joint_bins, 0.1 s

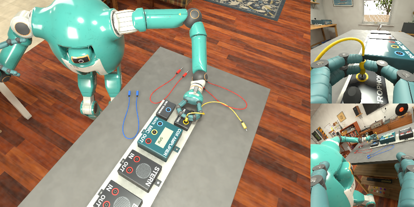R joints 37 41 37 135 129 -86 93, 300 -176 265, 0 99 -13, 92 -6 -40, 126, tips 0 -75 146, 12 74 147, -12 74 147. L joints -33 84 22 100 -135 -33 -57, 467 525 76, 94 -33 -11, -33 -94 -3, 3, tips 0 11 130, 12 -8 130, -12 -10 131. Torso joints 408. Base. Camera 951 386 849, -59 0 -81, -2 100 1

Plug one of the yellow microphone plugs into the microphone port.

128 128 128 128 128 128 128 255 128 128 128 128 128 128 128 128 128 130 128 126 128 128 128 127 0 128 128 128 128 128 128 128 128 128 128 128 128 128
